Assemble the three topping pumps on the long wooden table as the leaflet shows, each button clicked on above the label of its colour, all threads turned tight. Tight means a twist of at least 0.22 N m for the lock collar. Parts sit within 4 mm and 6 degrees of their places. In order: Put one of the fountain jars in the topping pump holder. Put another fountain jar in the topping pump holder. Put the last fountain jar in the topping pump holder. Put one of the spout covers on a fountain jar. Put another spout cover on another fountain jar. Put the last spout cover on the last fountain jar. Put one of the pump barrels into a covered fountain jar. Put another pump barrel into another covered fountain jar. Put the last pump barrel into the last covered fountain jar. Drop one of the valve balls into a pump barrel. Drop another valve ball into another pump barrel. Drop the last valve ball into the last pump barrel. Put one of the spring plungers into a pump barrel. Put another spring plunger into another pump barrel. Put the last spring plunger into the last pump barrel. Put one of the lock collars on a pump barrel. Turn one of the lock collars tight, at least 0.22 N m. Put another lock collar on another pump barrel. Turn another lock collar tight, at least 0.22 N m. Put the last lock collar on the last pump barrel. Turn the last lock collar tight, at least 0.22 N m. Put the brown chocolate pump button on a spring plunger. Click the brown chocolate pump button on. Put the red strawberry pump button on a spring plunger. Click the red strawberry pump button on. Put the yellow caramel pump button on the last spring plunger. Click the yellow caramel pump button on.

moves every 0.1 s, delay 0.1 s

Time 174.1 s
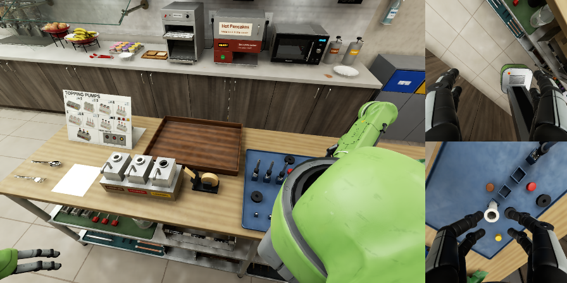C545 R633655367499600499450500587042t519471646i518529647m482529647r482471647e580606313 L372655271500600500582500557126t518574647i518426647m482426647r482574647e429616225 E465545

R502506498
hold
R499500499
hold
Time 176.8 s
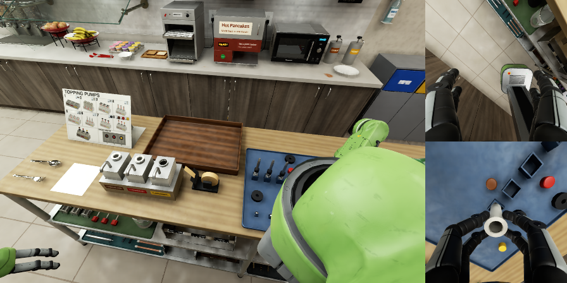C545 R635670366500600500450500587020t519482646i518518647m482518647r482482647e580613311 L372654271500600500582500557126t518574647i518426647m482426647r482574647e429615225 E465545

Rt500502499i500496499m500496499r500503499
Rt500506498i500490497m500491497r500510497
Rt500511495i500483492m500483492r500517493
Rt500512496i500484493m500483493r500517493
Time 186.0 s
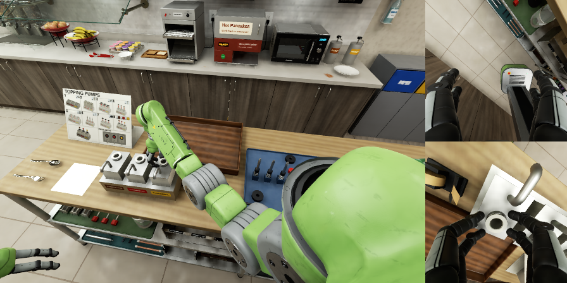C545 R447658375497600502407498463043t518473646i518531647m482528646r482471646e496610314 L372654271500600500582500557126t518574647i518426647m482426647r482574647e431615225 E465545

R525478503500506500500r500502500
R544485506499510499500
R558494509498514498500r500501500
R563498511498516498500i500499500
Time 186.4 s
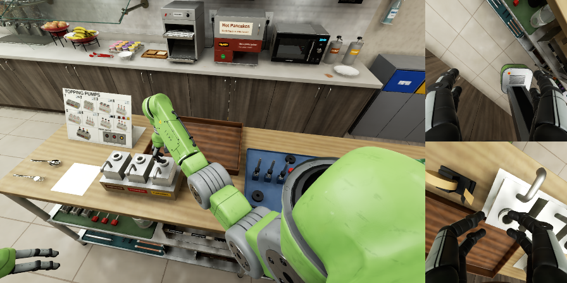C545 R459651377498600502404499473039t519473646i518528647m482527646r482472646e503609313 L372654271500600500582500557126t518574647i518426647m482426647r482574647e431615225 E465545

R564499511498517499500
R565500511499517499500
R564500511499517499500
R564500510499518499500
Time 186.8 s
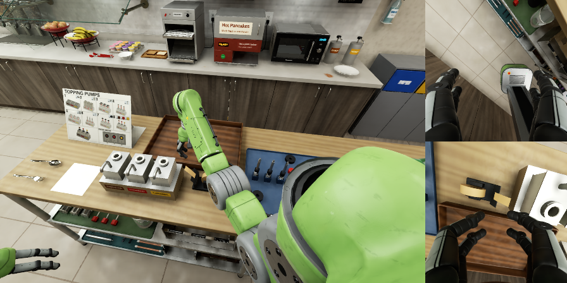C545 R485651381499600501400499497038t519473646i518527647m482527646r482473647e515611313 L372654271500600500582500557126t518574647i518426647m482426647r482574647e430615225 E465545

R564499510499518499500e526497502
R564499510500518499500e525493501 Le499500501
R563500510500519499500e525495504
R563500510500519499500e524499507
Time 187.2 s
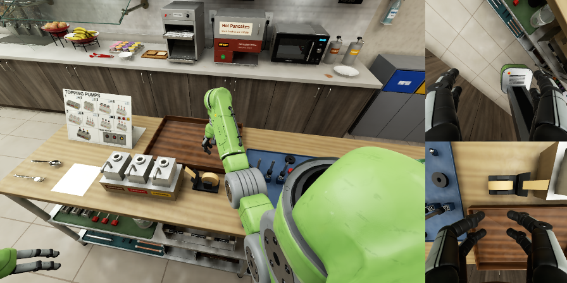C545 R511652386499600500403499522038t519473646i518527647m482527646r482473647e526612313 L372655271500600500582500557126t518574647i518426647m482426647r482574647e430616225 E465545

R563500510500518499500e524499509
R563499510500518499500e525497509
R560499509500517499500
R557499508500516499500
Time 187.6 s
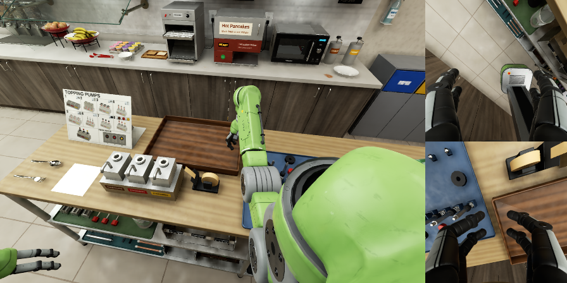C545 R536652390500600500412500547038t519473646i518527647m482527646r482473647e536610317 L372654271500600500582500557126t518574647i518426647m482426647r482574647e430616225 E465545

R549498507501513499500
R536499505501510500500
R523499503501507500500
R513499501
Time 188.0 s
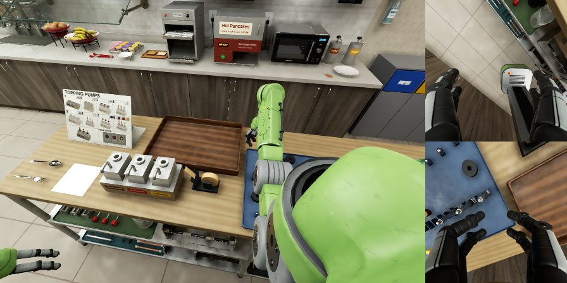C545 R554652394499600500421500561038t519473646i518527647m482527646r482473647e543609320 L372654271500600500582500557126t518574647i518426647m482426647r482574647e430616225 E465545

R507498499500502499500
hold
hold
hold
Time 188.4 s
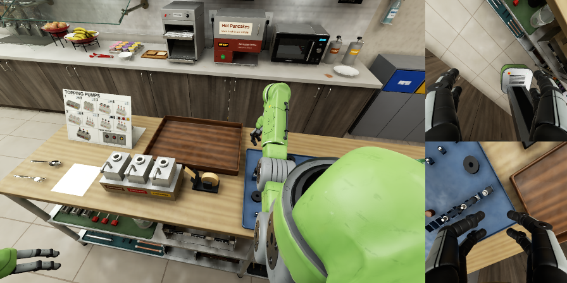C545 R557652394500600500423500564038t519473646i518527647m482527646r482473647e544609321 L372654271500600500582500557126t518574647i518426647m482426647r482574647e430616225 E465545

R500499499
hold
B503505500
B510514500
B518524499
B525533499
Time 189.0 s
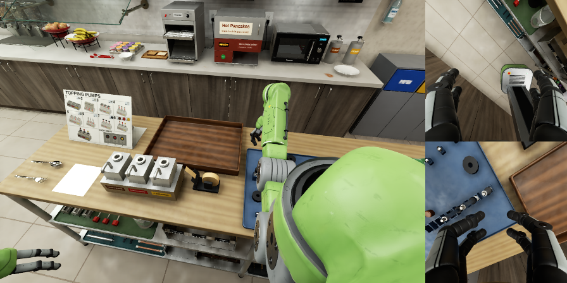C545 R556652394499600500423500564038t519473646i518527647m482527646r482473647e538609321 L371654271499600500582501557126t518574647i518426647m482426647r482574647e425616226 E465545

B531542500
B536549500
B539553499
B541555499
